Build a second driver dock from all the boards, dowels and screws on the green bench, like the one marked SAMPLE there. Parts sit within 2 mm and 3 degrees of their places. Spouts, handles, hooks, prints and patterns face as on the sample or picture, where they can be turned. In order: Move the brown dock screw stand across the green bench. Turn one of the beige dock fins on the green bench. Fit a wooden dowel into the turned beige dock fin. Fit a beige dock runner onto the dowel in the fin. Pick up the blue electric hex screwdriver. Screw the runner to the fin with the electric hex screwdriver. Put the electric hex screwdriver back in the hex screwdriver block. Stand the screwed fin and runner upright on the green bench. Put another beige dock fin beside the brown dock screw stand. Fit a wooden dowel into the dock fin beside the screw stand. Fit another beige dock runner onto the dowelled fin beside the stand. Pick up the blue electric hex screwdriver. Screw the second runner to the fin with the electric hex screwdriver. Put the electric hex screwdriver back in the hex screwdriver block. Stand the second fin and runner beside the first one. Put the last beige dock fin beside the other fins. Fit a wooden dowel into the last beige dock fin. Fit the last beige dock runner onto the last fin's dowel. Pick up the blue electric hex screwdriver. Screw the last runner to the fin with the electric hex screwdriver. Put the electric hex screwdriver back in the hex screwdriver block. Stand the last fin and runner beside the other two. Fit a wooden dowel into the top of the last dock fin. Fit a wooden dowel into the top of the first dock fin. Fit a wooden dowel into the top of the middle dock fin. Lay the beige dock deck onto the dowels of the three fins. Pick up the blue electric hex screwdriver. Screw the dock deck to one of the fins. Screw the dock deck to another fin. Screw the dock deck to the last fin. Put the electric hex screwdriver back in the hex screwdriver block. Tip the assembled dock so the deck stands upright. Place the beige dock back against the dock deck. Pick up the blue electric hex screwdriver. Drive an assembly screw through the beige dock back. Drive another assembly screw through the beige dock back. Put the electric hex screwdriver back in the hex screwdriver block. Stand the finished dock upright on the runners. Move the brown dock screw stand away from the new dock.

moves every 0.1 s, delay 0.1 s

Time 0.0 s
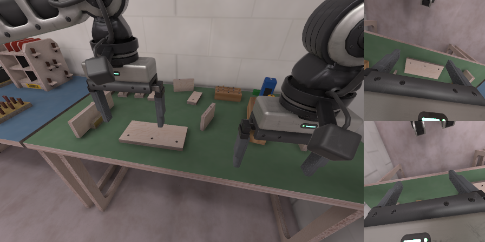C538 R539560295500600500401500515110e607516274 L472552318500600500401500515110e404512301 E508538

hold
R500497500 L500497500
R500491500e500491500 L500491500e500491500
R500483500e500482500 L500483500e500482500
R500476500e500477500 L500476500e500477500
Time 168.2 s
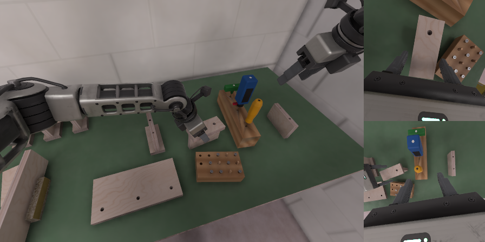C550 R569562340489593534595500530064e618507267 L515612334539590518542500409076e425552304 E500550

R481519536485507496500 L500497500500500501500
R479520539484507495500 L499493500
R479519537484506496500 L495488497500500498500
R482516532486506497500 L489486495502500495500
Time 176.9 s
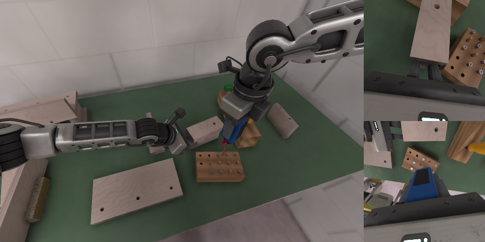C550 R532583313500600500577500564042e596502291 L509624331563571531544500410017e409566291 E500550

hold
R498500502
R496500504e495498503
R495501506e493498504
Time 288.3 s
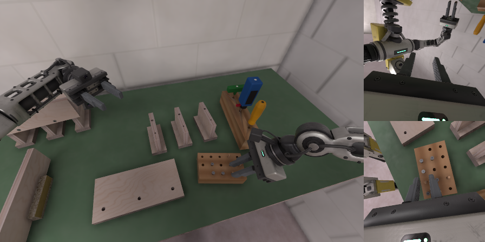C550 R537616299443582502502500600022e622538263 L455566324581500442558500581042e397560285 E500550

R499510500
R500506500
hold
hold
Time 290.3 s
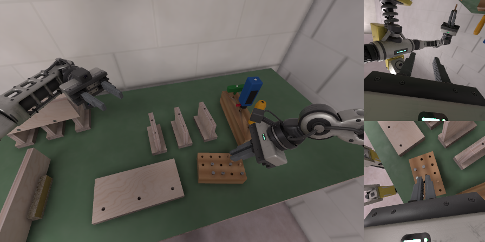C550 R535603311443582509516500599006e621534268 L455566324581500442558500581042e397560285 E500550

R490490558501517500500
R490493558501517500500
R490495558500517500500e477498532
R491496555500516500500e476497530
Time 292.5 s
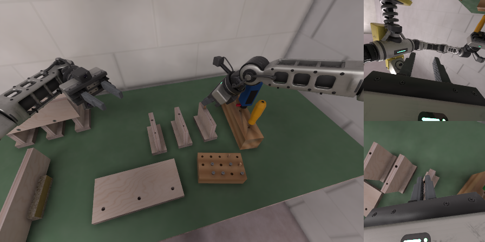C550 R520602360453582533557501582006e596536295 L455566324581500442558500581042e397560285 E500550

hold
hold
hold
R500505500
R500509500
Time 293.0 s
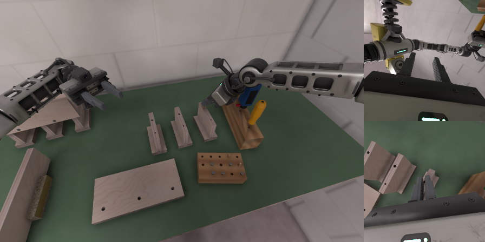C550 R520603360453582533557500582006e596536296 L455566324581500442558500581042e397560285 E500550

R500512500
R500515500
R500517500499501499500
R500518500
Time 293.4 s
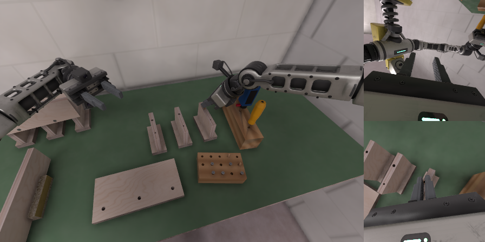C550 R520605361452581534557500582006e596538296 L455566324581500442558500581042e397560286 E500550

hold
hold
R501512499
R501509499
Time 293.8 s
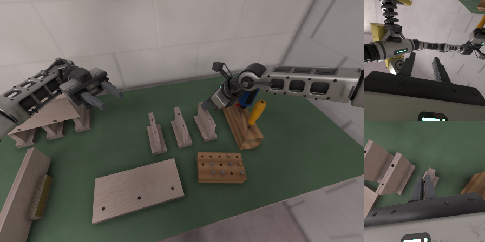C550 R520605361452581534558500581006e596538296 L455566324581500442558500581042e397560286 E500550

R500505500
R500503500
R500502500
hold
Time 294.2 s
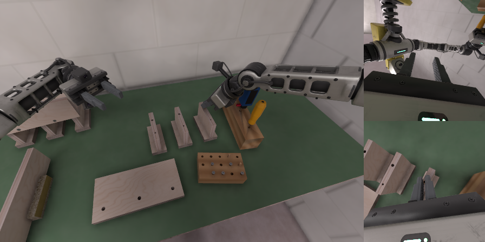C550 R520605360453582533558500581006e596538296 L455565324581500442558500581042e397560285 E500550

hold
R500502500500500500516
hold
hold
R500500500
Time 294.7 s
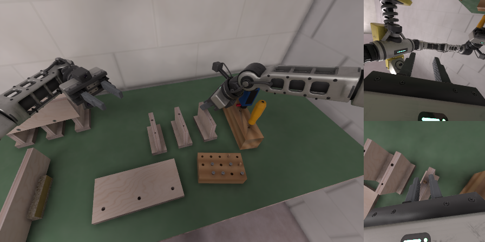C550 R520606360453582533558500581022e596538296 L455566324581500442558500581042e397560285 E500550

L500500500
hold
R500498500
R500495500
R500491500499500498500
R500489500497500496500
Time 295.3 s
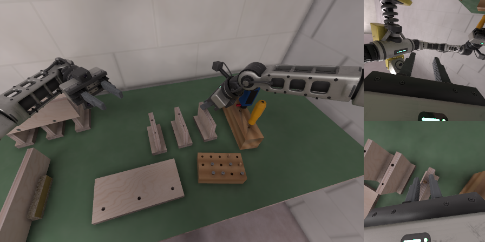C550 R520605360453582533558500581022e596537296 L455566324581500442558500581042e397560285 E500550

R500489500495499493500
R501493500493500490500
R501497499491500487500
R501500498489500485500
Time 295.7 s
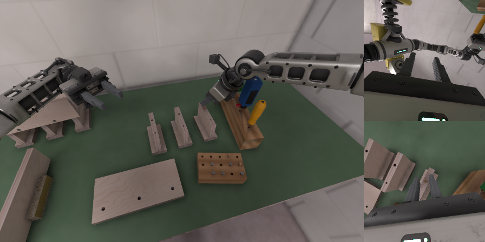C550 R520601360463589526558500582022e590532300 L455566324581500442558500581042e397560285 E500550

R501501499489500484500e469487516
R501502499489500484500
R502502499489500484500
R502502499490500486500
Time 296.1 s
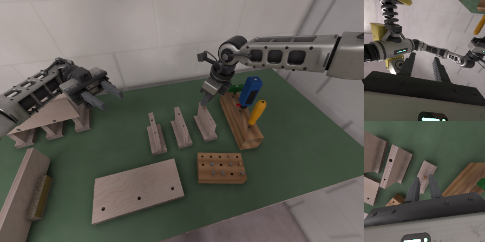C550 R521601360485598511558500582022e577528306 L455566324581500442558500581042e397560285 E500550

R501501499492500489500
R501500499495500493500
R500500500498500496500
R500500500499500498500
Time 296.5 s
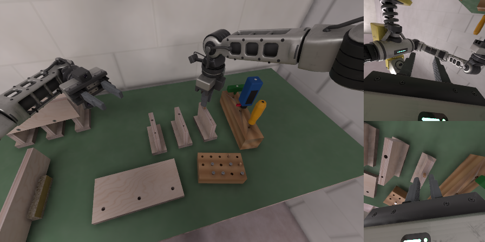C550 R521601359499600500558500582022e569528308 L455566324581500442558500581042e397560285 E500550

R500500500
hold
hold
R500500500500500500478
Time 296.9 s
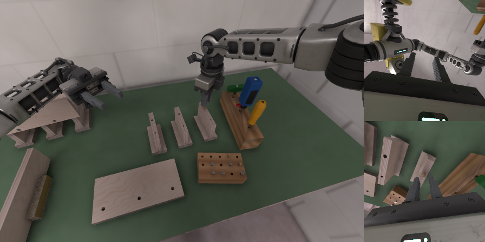C550 R521601359500600500558500582022e568528308 L455566324581500442558500581042e397560285 E500550

hold
hold
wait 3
R500502500
R500505500
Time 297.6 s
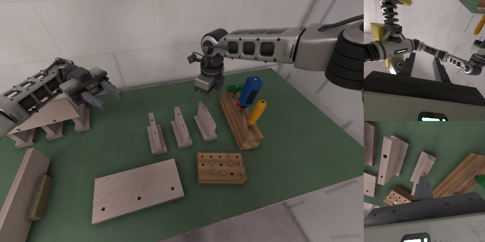C550 R521601359500600500558500582000e568528308 L455566324581500442558500581042e397560285 E500550

R500509500
R500510501
R500510500
R500509500
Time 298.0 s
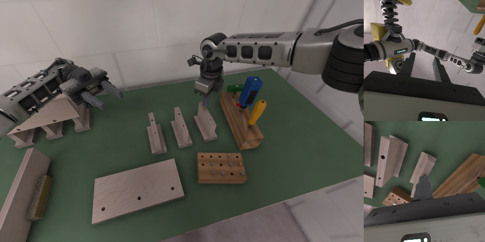C550 R521605359500600500558500582000e567530308 L455566324581500442558500581042e397560285 E500550

R500511499
R501515499
R501519499
R501522499
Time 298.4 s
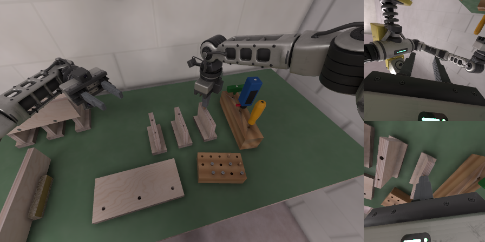C550 R521605360500600501558500582000e567531309 L455566324581500442558500581042e397560286 E500550

R501523499
R501523499
R501523499
hold
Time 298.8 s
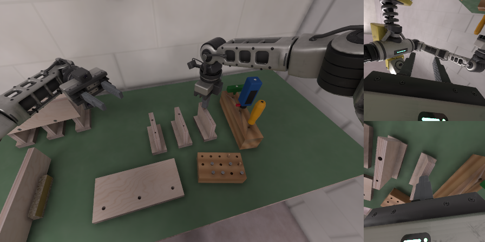C550 R521607360500600501558500582000e567532309 L455566324581500442558500581042e397560286 E500550

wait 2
R501519499
R501514499
R501509499
R500504499
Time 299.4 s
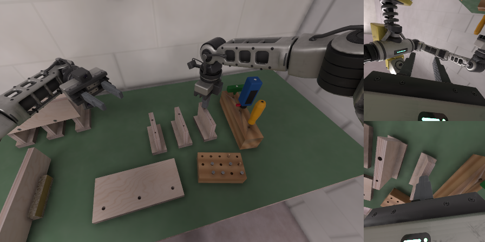C550 R521607360500600500558500582000e567531309 L455565324581500442558500581042e397560286 E500550

R500502499500500500500
R500501499
hold
hold
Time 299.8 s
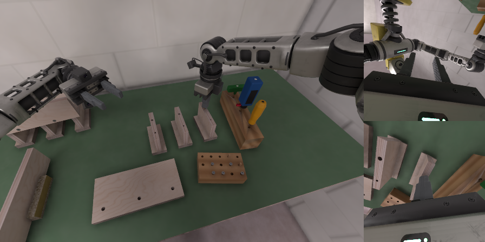C550 R521606359500600500558500582000e568531308 L455565324581500442558500581042e397560285 E500550

hold
R500501500500500500522
hold
hold
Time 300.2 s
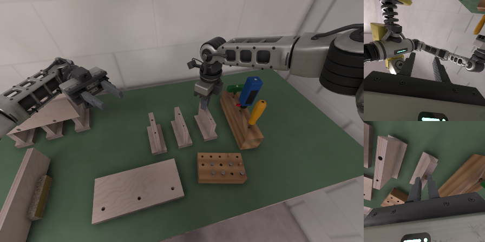C550 R521607359500600500558500582022e568531308 L455565324581500442558500581042e397560285 E500550

hold
R500500500
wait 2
R500497500
R501493499
R504490493501498502500
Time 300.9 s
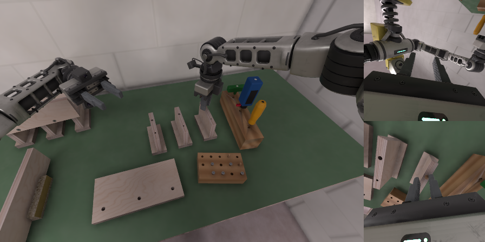C550 R521605359500600500557500582022e568530308 L455565324581500442558500581042e397560285 E500550

R507489485502496505500
R513492473503494508500
R518495463504492511500
R521500454504490514500
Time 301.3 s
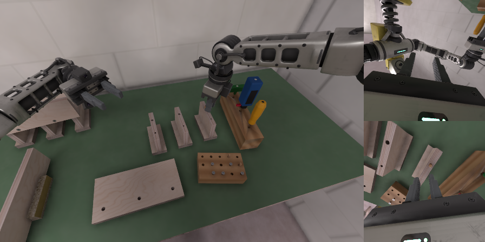C550 R526602349489599505550502586022e586527302 L455566324581500442558500581042e397560285 E500550

R521502451505488515500
R522505449506488515500e557505456
R521507449506488515500
R521510449505488515500
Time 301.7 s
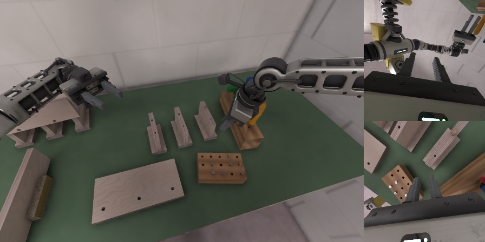C550 R535604328466594510534503594022e610529284 L455566324581500442558500581042e397560285 E500550

R520513452505488514500
R518516459505489513500
R515518466504491511500
R510515477503494508500
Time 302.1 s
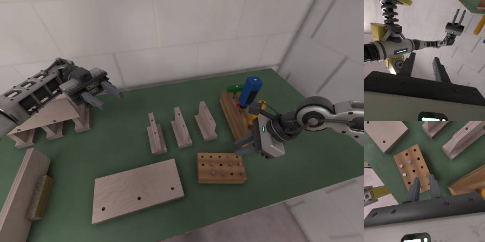C550 R543610310448585510519501598022e623534263 L455566324581500442558500581042e397560285 E500550

R505511488502496505500
R502506495
hold
hold
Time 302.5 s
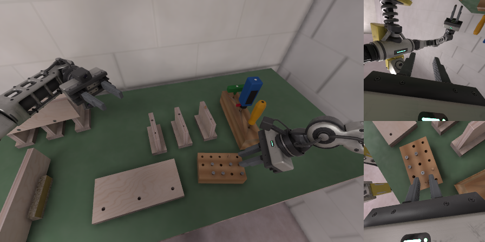C550 R544613306444582509516499599022e624535259 L455566324581500442558500581042e397560285 E500550

hold
R500504500
R500508500499499501500
R500512500
R500513500
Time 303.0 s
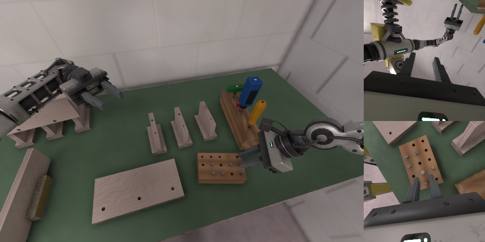C550 R544615306443582508515500599022e624536260 L455566324581500442558500581042e397560285 E500550

R500511500
R500507500
hold
hold
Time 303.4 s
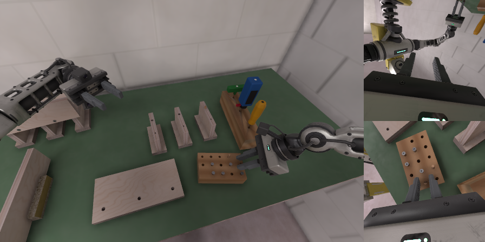C550 R544619306443582508515501599022e623537261 L455566324581500442558500581042e397560285 E500550

R500500500
hold
R500500500500500500478
hold
hold
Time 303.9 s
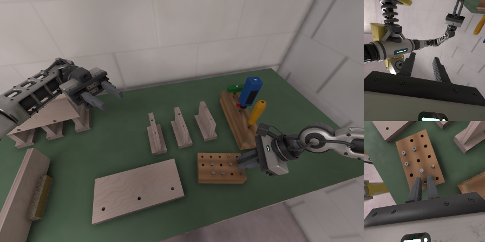C550 R544619306443582508515501599006e623537261 L455566324581500442558500581042e397560285 E500550

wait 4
R500495500
R500488500
R498478501
R494471503
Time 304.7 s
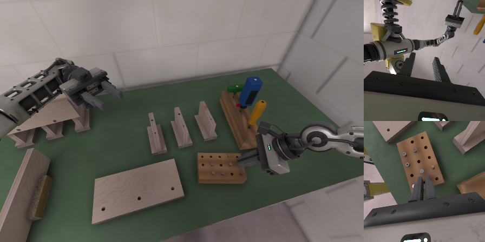C550 R544616306443582508515501599006e624536260 L455566324581500442558500581042e397560285 E500550

R482470510500501500500e496491512
R469473517e489493528
R458480523500501500500e481496541
R453486526500502500500e473497548
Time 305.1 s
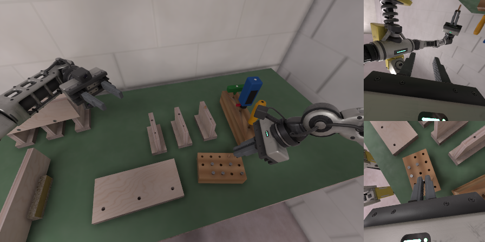C550 R535603312443582509516500599006e620533270 L455566324581500442558500581042e397560285 E500550

R451491527
R450493527
R450494528501502500500
R450495528
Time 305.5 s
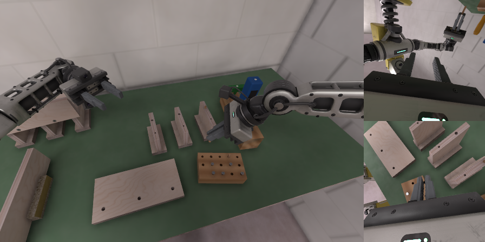C550 R514600323444582509517501598006e604533289 L455566324581500442558500581042e397560285 E500550

R450496528500502500500
R450498527500502501500e453501530
R450498527500502501500
R453498527501502500500
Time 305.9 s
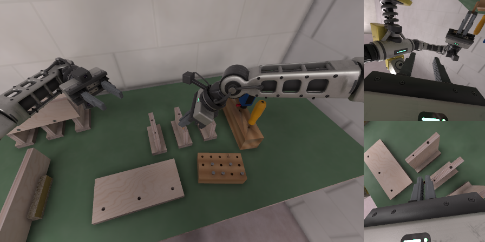C550 R492598335444582511520501598006e585534302 L455566324581500442558500581042e397560285 E500550

R463500521
R476500514
R489500507
hold
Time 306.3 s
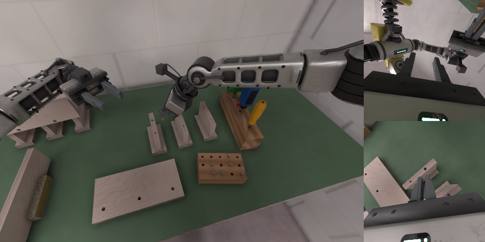C550 R478598343444582512522500598006e572535307 L455566324581500442558500581042e397560285 E500550

hold
hold
hold
R496501501
R491502502
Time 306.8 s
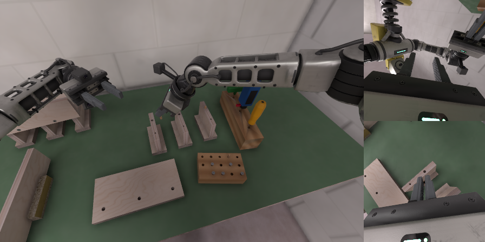C550 R478598343444582512522500598006e572535307 L455566324581500442558500581042e397560285 E500550

R484504504
R481506505500501500500
R484507504
R490508502
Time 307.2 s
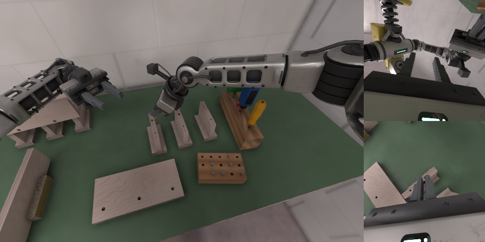C550 R471600344444582512522500597006e565537308 L455566324581500442558500581042e397560285 E500550

R495508501
R498507500
R500505500
hold
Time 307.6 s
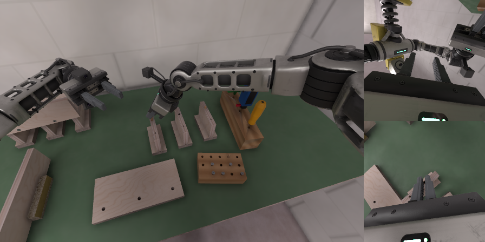C550 R469603345444582513522500597006e563539308 L455566324581500442558500581042e397560285 E500550

R501503500
hold
hold
hold
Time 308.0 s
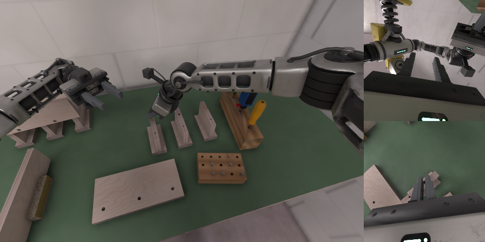C550 R469603345444582513522500597006e563539308 L455566324581500442558500581042e397560285 E500550

R500505500
R500508500
R500512500
R500516500
R500517500
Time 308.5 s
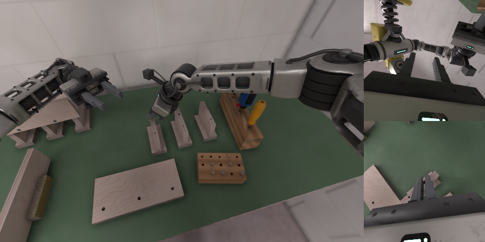C550 R469605345443581513522500597006e563540308 L455566324581500442558500581042e397560286 E500550

R500518500
hold
hold
R500512500
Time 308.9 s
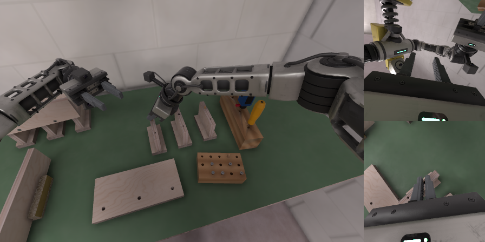C550 R469606346443581514522500597006e563541308 L455566324581500442558500581042e397560286 E500550

R500509500
R500506500
R500503500
hold
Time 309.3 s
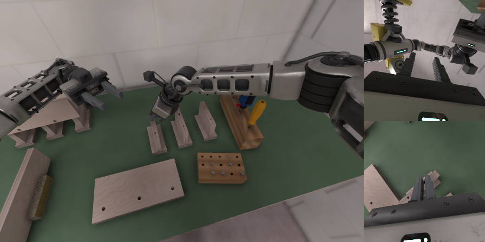C550 R469605345444582513522500597006e563541308 L455566324581500442558500581042e397560285 E500550

hold
hold
R501501501
R502500502
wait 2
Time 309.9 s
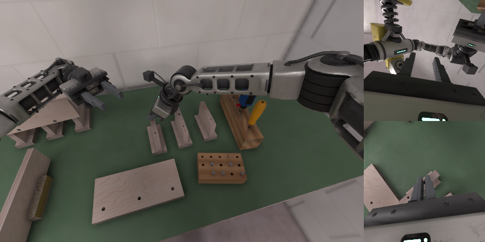C550 R470605345444582513522500597006e563541308 L455566324581500442558500581042e397560285 E500550

hold
R501500500500500500516
hold
R500500500
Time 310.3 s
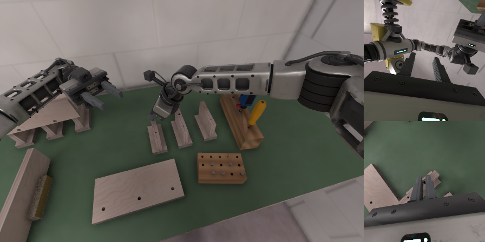C550 R470606345444582513523500597022e563541308 L455566324581500442558500581042e397560285 E500550

hold
hold
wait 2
R500497500
R500492500
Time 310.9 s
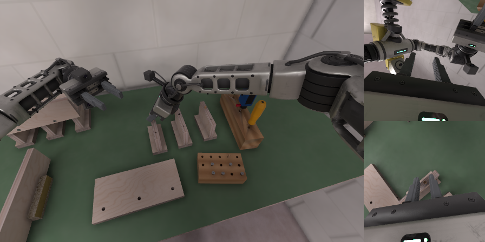C550 R470605345444582513522500597022e563540308 L455566324581500442558500581042e397560285 E500550

R501488500499500497500
R501488500498500494500
R501493500497500489500
R502498500497500485500
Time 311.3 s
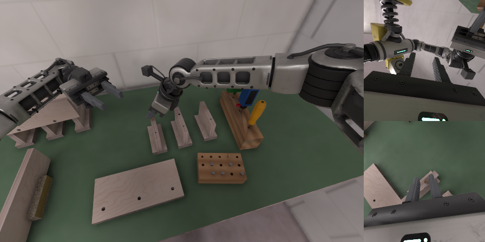C550 R470601345449585511522501597022e560536309 L455566324581500442558500581042e397560285 E500550

R502502499497500483500
R502503499496500484500
R502503499497500488500
R501501500498500493500
